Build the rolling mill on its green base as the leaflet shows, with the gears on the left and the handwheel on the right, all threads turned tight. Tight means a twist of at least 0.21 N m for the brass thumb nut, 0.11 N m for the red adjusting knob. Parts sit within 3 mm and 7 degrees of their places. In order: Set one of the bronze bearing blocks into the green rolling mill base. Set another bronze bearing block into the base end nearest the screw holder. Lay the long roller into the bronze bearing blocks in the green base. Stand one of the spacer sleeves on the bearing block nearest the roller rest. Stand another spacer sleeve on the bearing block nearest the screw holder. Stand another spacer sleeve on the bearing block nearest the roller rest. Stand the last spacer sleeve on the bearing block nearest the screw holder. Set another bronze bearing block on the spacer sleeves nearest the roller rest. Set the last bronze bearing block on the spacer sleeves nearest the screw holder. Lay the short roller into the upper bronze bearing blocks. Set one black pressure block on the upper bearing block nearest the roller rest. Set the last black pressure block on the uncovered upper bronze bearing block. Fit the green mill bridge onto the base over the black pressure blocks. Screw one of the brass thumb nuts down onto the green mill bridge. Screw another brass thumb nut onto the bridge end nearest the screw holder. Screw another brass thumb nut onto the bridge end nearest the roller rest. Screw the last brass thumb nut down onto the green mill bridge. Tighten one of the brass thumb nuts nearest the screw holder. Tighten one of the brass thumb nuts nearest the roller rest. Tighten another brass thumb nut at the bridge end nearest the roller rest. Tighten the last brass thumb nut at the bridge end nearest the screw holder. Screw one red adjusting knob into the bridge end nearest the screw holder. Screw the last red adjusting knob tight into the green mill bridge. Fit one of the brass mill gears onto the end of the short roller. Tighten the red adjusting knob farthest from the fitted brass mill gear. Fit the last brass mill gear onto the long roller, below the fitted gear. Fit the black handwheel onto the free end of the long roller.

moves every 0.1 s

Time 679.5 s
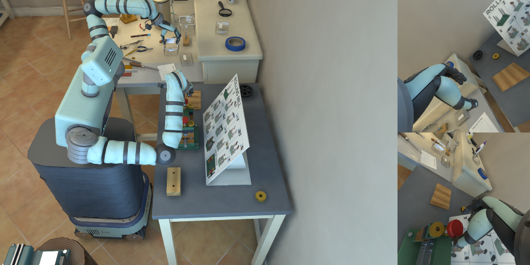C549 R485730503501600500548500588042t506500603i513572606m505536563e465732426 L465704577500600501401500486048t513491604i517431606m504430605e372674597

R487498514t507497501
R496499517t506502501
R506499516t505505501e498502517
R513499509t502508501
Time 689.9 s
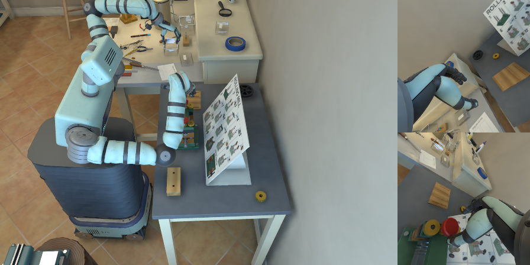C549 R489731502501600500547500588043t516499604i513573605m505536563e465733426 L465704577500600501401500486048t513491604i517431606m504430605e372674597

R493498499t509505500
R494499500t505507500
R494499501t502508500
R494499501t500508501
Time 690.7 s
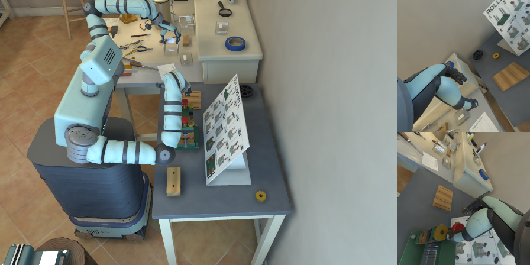C549 R484731504500600500547500588037t518505605i513573605m505536563e465732426 L465704578500600501401500486048t513491604i517431606m504430605e372674598

R497499503t494506500
R498499504t494506500
R499498505t495507499
R500498506t495508499
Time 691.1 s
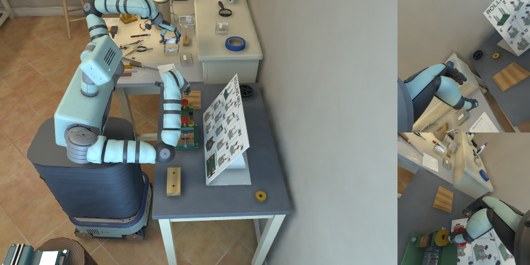C549 R483731506500600500547500588036t515506604i513573605m505536563e465732428 L465704577500600501401500486048t513491604i517431606m504430605e372674598

R501499505
R502499504t494506500
R502498504
R503498503t494503500e499503507
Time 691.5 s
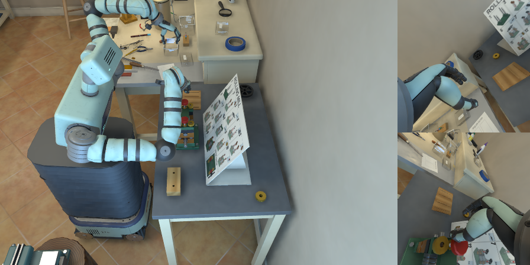C549 R483731509500600500547500588031t514511604i513573605m505536563e465731430 L465704578500600500401500486048t513491604i517431606m504430605e372674598

R504499502t494501499
R505499501t494500499
R505498501t494499499
R506498500t494497500
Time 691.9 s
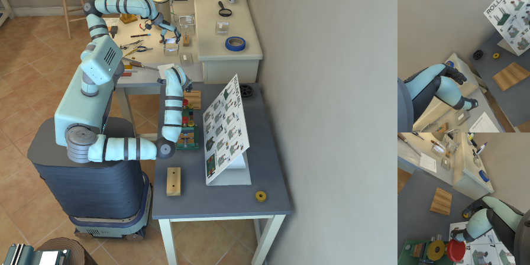C549 R485731510500600500547500588030t513512604i513573605m505536563e465732432 L465704578500600500401500486048t513491604i517431606m504430605e372674597

R506499499t494495500
R506499498
R506499497t494494500
R506499496t495493500
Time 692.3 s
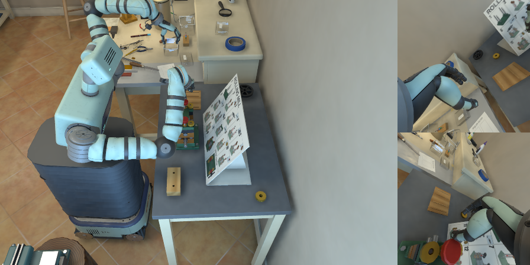C549 R488731511500600500547500588030t511512604i513573605m505536563e465731433 L465705578500600500401500486048t513491604i517431606m504430605e372674597

R506499495t496491500
R505499494
R498498499t496489499
Rt497488499
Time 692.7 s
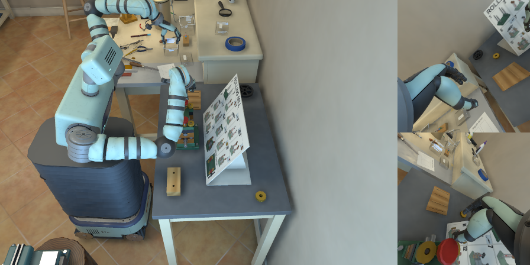C549 R489731511500600500547500588031t508511604i513573605m505536563e465731433 L465705578500600500401500486048t513491604i517431606m504430605e372674597

Rt501488499
Rt502487499
Rt504486499
Rt505486500
R499499496t505494501i500497500
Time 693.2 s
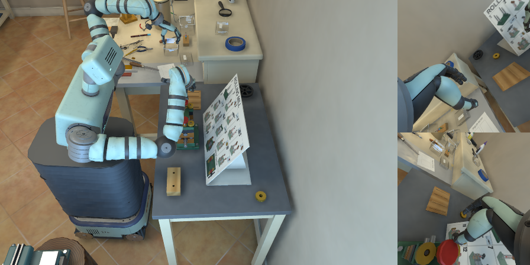C549 R489731511500600500547500588032t508510604i513573605m505536563e465731433 L465705578500600500401500486048t513491604i517431606m504430605e372674597

R505499496t505499501i500495500
R510499493t504500500
R510499486t501502500i500497500
R508499479t500499500i500499500
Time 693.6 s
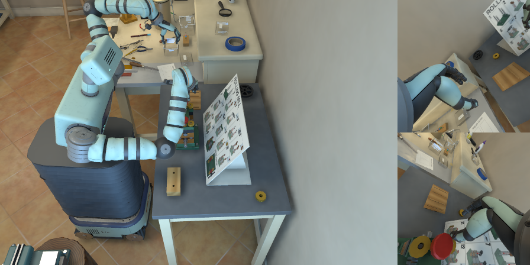C549 R492731508500600500547500588029t513511605i513568605m505536563e465731432 L465704577500600501401500486048t513491604i517431606m504430605e372674597

R501498476t500504500i500494500m500500499
R493498477t501508499i501490499m500500497
R486498482t501511498i501489498
R483498487t500498500i500504500m500500501e499504488
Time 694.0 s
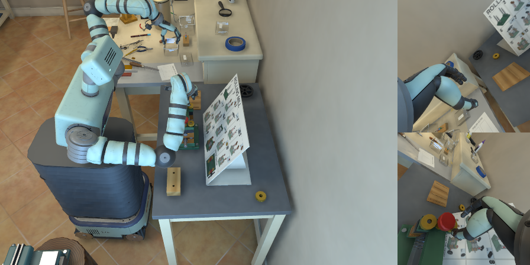C549 R491731500501600501547499588021t513515604i513560605m505536561e465733423 L465704577500600500401500486048t513491604i517431606m504430605e372674597

R484499493e499503494
R486499499e500501498
R488498501
R489498501t500499500
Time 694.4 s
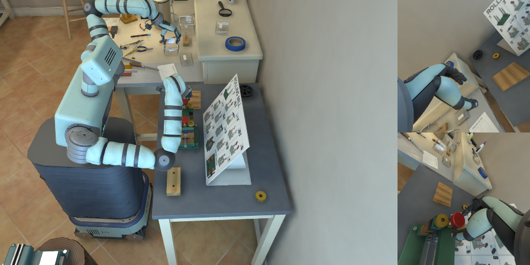C549 R484731498500600500547500588027t513512605i513566605m505536562e465733421 L465705578500600500401500486048t513491604i517431606m504430605e372674597

hold
R497499499
hold
hold
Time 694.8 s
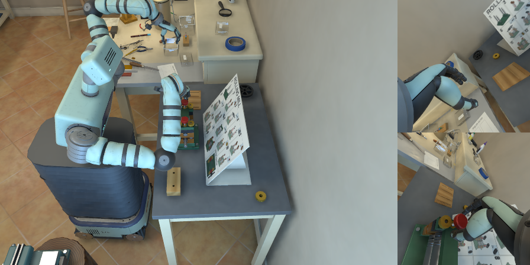C549 R483731498500600500547500588027t513512605i513566605m505536562e465733421 L465704578500600501401500486048t513491604i517431606m504430605e372674597

R500497500
R500497501500500501500
hold
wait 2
Rt500505500i500495500
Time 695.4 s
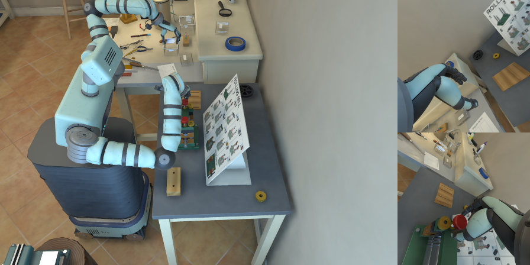C549 R483731498499600500547500588027t513512605i513566605m505536562e465732421 L465704578500600501401500486048t513491604i517431606m504430605e372674597

hold
Rt500505500i500495500
Rt500505500i500495500
Rt500504500i500501500
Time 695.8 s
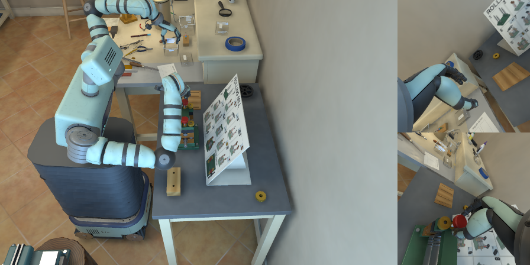C549 R483731498499600500547500588020t513517605i513562605m505536562e465732421 L465704578500600500401500486048t513491604i517431606m504430605e372674597

R499498499t500504500i500501500
Rt500504499i500494499
Rt501513497i502484497m500500498
Rt502522493i503476493m500500497
Rt502524492i503476492
Rt502525492i504476492m500500497
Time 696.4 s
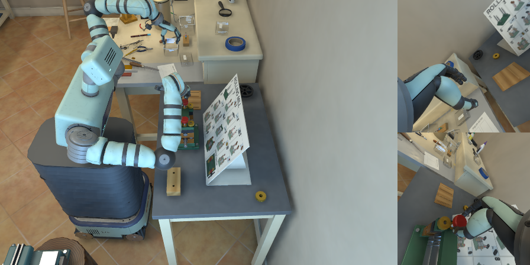C549 R483731499499600500547500588015t513520604i512560605m506536559e465732421 L465704578500600500401500486048t513491604i517431606m504430605e372674597

Ri504476492
Rm500500497
hold
hold
R499498499500507499500m500500498
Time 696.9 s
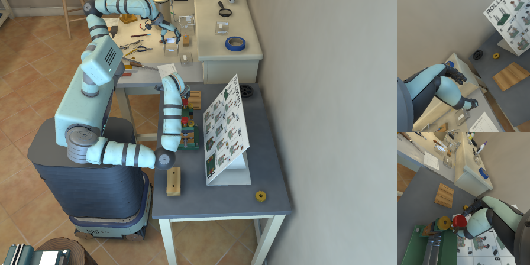C549 R483731499499600500547500588015t513520604i512560605m506537556e465732421 L465704578500600500401500486048t513491604i517431606m504430605e372674597

R499498499500515499500
R499499499500518500500e501492499
R500498499500519500500m500501498
R500498499500519500500
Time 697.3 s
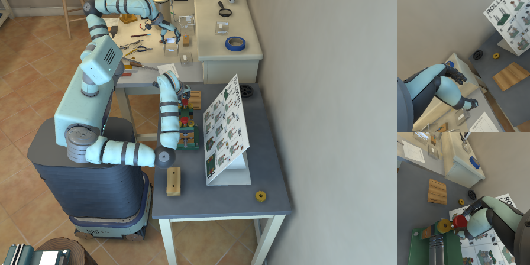C549 R483730499500600500568500573015t510520604i513559605m506537554e466728420 L465704578500600500401500486048t513491604i517431606m504430605e372674597

R500499499500518500500
R500499499500518500500t507524492
R500498499500518499500e502484502
R500498499500518499500
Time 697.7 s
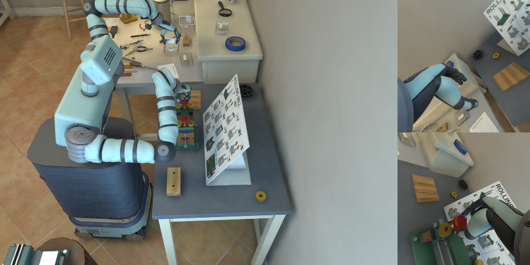C549 R483731499500600500585500552016t508520604i513559605m506538553e467721420 L465704578500600501401500486048t513491604i517431606m504430605e372674597

R499498498500517500500
R499498498500511500500t510525492
hold
hold
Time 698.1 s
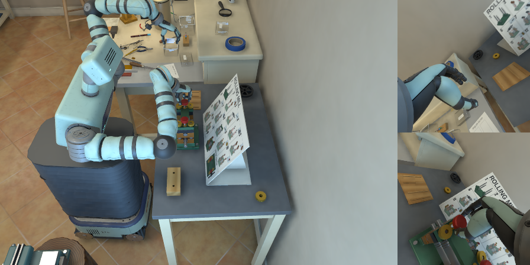C549 R483731499500600500593500538016t508520604i514559605m506538553e467715421 L465704578500600500401500486048t513491604i517431606m504430605e372674597

Rt509519495i502483495
Rt503507499i500494499
Rt500499500i499500500
Rt500499500i499501500
Rt500498500i500501500
Rt500498500i500502500
Rt501493500i500505500m500500501
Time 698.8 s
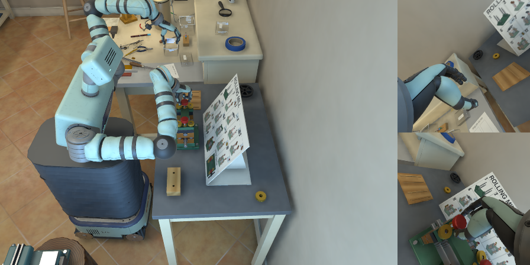C549 R483730499500600500593500538021t508517604i514562606m506538553e467714421 L465704578500600501401500486048t513491604i517431606m504430605e372674597

Rt503494500i500507500m500499505
Rt503496500i499504500m500500505
Rt503499500i499501500m500500505
Rt502500500m500500505
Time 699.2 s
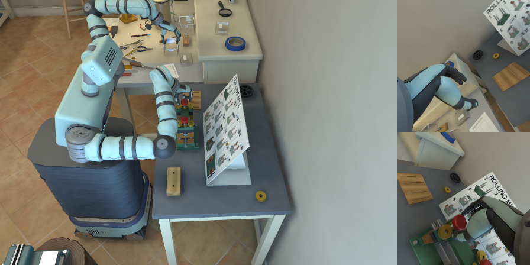C549 R483730499500600500593500537028t511512604i513567606m506537558e467714421 L465704578500600501401500486048t513491604i517431606m504430605e372674597

Rt502500500
hold
hold
R500482498t500495500i500505500
R504468493499499499500t500493500i500507500e499483499
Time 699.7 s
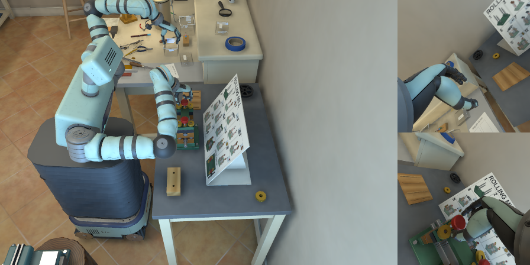C549 R484728498500600500593500538029t512511604i513568606m506537562e467712421 L465705578500600501401500486048t513491604i517431606m504430605e372674597

R514471476497495494500e499497487
R524482459495491490500e498515473
R527492450494489488500e496527466
R525498446494488487500e492534463
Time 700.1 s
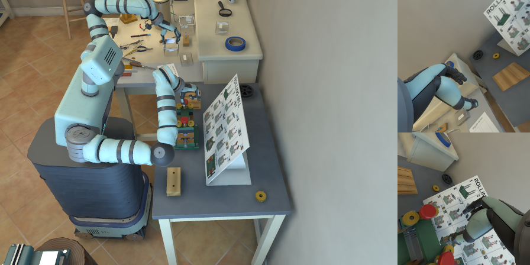C549 R492719486511599495588493547037t512505604i513573606m506537562e466716410 L465704578500600500401500486048t513491604i517431606m504430605e372674597

R520502444494488486500e488539462
R515502443494488486500e484541463
R511503441495488485500e478543463
R509505440495488485500e472543464
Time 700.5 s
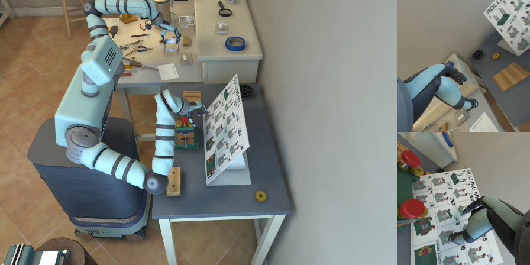C549 R502720458536593492572478565038t512505604i513574606m506537562e458734393 L465704578500600500401500486048t513491604i517431606m504430605e372674597

R506505440495487486500e468542468
R504506439496487486500e465542473
R505508439497488485500e464541479
R506509440497488486500e466537486
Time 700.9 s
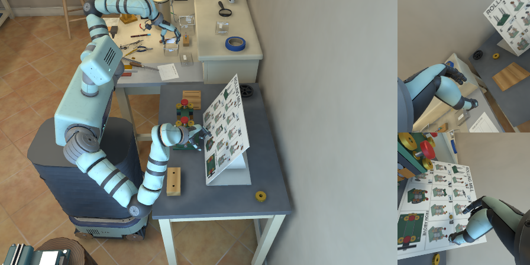C549 R506723431557582496552468579038t512505604i513574606m506537562e443752380 L465704577500600500401500486048t513491604i517431606m504430605e372674598

R508511441496488486500e471532493
R512514443496488486500e477526499
R520518448495489488500e488518506
R528521455493492490500e500510511
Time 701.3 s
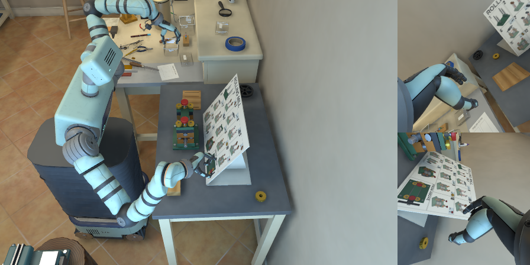C549 R512729406573569503529465589038t512505604i513574606m506537562e433763379 L465704577500600501401500486048t513491604i517431606m504430605e372674598

R538525470491495492500e512504516
R547528484490498495500e521498521
R551529497489501498500e525493524
R551529507488503499500e526491526
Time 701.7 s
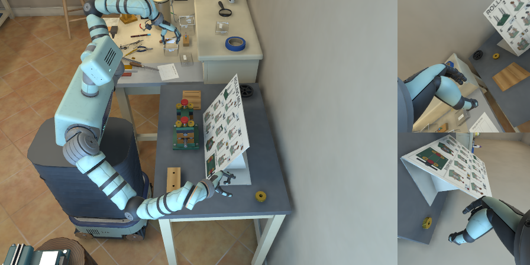C549 R532742396578563497522476595038t512505604i513574606m506537562e440763386 L465704577500600501401500486048t513491604i517431606m504430605e372674598

R549529513488504500500e526490528
R547529516489505501500
R542529517490506502500
R534527517492505502500
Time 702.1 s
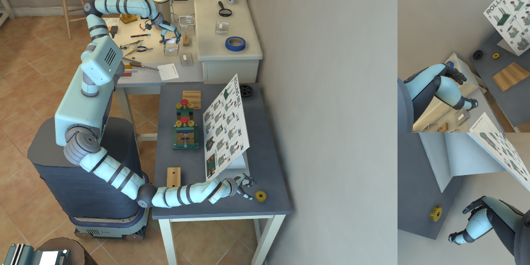C549 R553756400576562482529493595038t512505604i513574606m506537562e450757397 L465704577500600501401500486048t513491604i517431606m504430605e372674597

R524524514494503501500
R516521510496503500500
R509515507498502500500
R503509505
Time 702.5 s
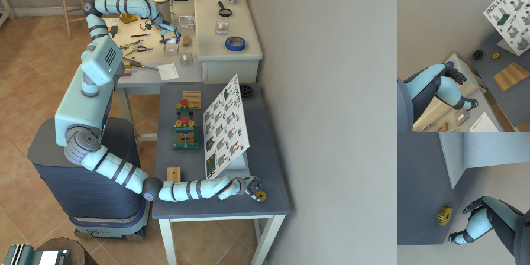C549 R561765404575562475533499594038t512505604i513574606m506537562e453755402 L465704577500600501401500486048t513491604i517431606m504430605e372674597

R500504503
R499501501
R499500500
hold
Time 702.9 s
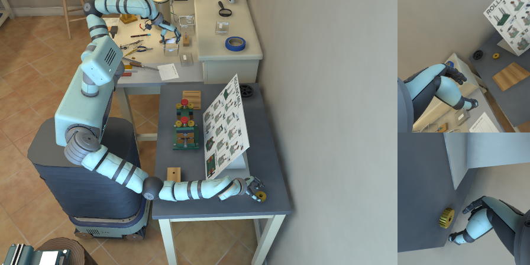C549 R562768405575562474533500594038t512505604i513574606m506537562e453755403 L465704577500600501401500486048t513491604i517431606m504430605e372674597

hold
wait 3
R498498501
hold
hold
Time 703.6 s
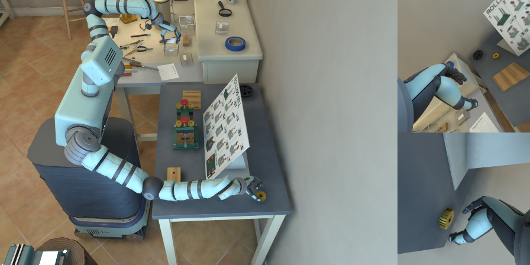C549 R562768405575562474533500594038t512505604i513574606m506537562e453755403 L465704577500600501401500486048t513491604i517431606m504430605e372674597

hold
R499508499
R499517498
R499514498
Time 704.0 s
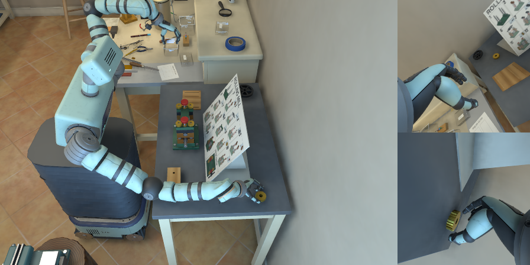C549 R562773404574562474533500594038t512505604i513574606m506537562e453756403 L465704577500600501401500486048t513491604i517431606m504430605e372674597

R499508499
R499503500
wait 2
Rt500504500i500499500
Rt500506500i500497500
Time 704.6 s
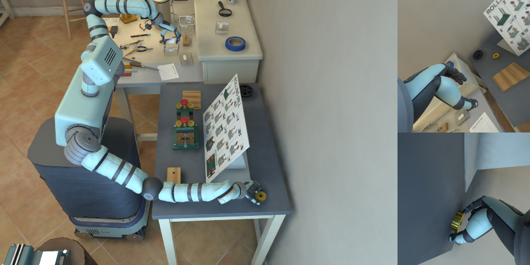C549 R562775404574562474533500594038t512505604i513574606m506537562e453757403 L465704577500600501401500486048t513491604i517431606m504430605e372674597

hold
Rt500505500i500497500
Rt500504500i500496500
hold
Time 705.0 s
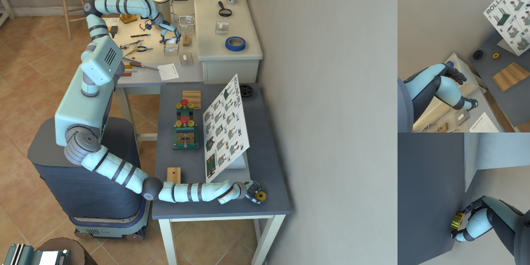C549 R562775404574562474533500594029t512512604i513569606m506537562e453757403 L465704577500600501401500486048t513491604i517431606m504430605e372674597

Rt500503500i500496500
Rt500503500i500495500
Rt500504500i500495500
Rt501500500i500498500
Rt501508499i501491499
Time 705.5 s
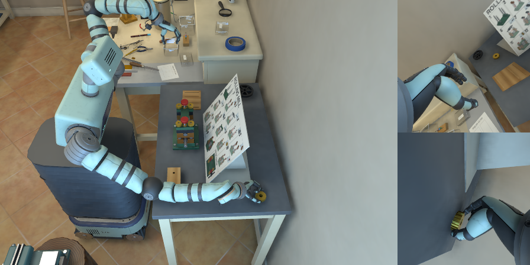C549 R562775404574562474533500594025t513514605i513565606m506537562e453757403 L465704577500600501401500486048t513491604i517431606m504430605e372674597

Rt501516497i502483496m500500497
R498499500t501522495i502478494
hold
Rt502523494i502479494m500500497
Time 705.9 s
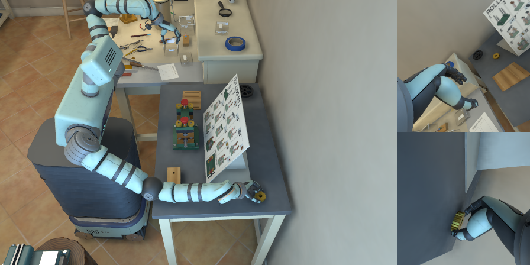C549 R562775405574562474533500594022t512515604i512563605m506537559e453757403 L465704577500600501401500486048t513491604i517431606m504430605e372674597

hold
Rm500500497
hold
Rm500500498e500496494
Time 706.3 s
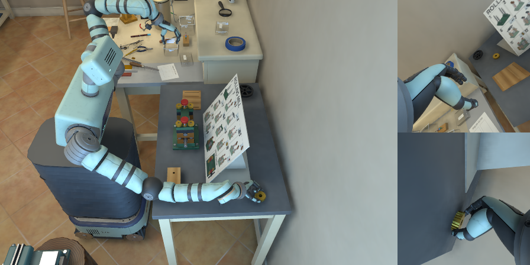C549 R562775405574562474533500594022t512516604i512563605m506537556e453757403 L465704577500600501401500486048t513491604i517431606m504430605e372674597

Re499494486
R499497499m500500498e498491483
Re499490483
Re499488484
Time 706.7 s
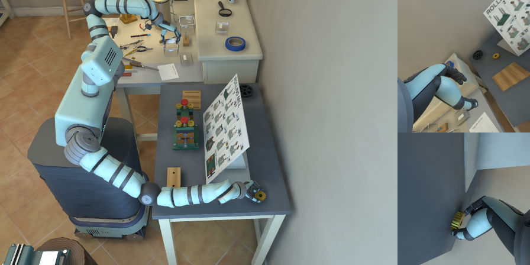C549 R562775405574562474533500594022t513516604i512563605m506537554e451754396 L465704577500600501401500486048t513491604i517431606m504430605e372674597

R498498499500500500500e499489487
Re500493495
hold
hold
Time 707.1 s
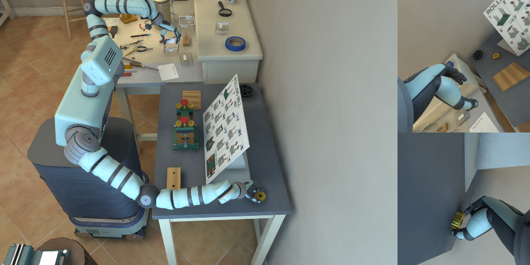C549 R562775404574562474533500594022t513516604i512563605m506537553e451751392 L465704577500600501401500486048t513491604i517431606m504430605e372674597

R494483497499498499500
R488467494498496498500
R479458489496492496500
R472454485494488495500t500522494i504478494m500501499
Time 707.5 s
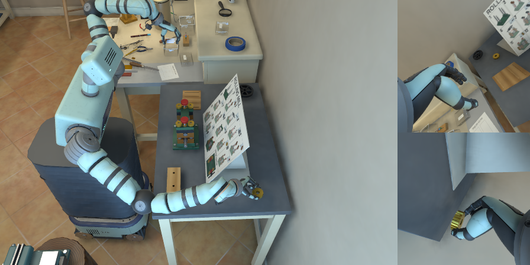C549 R556761401579557478525504597022t513516604i512563605m506537553e448750385 L465704577500600501401500486048t513491604i517431606m504430605e372674597

R468452484494488495500
R466452486493489495500
R466451491493492495500
R466450498493495495500
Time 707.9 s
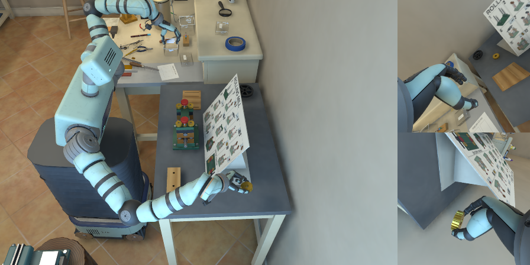C549 R543742396585550484512512599022t512516604i513563605m506538553e439745372 L465704577500600501401500486048t513491604i517431606m504430605e372674597

R467451508491500497500
R469452517489505498500
R473454527487510499500
R477457536485513501500
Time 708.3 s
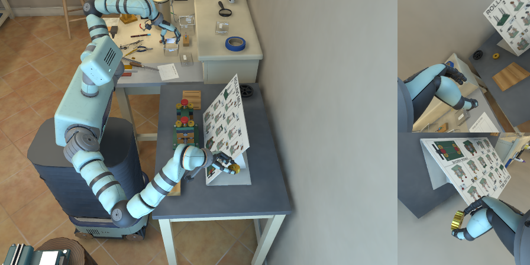C549 R530722403585543470520528594022t512516604i513563605m506538553e437733365 L465704577500600501401500486048t513491604i517431606m504430605e372674597

R481460542482516501500e532460521
R485463545480518501500e539459535
R488468543481518501500e538459543
R490472538482516501500
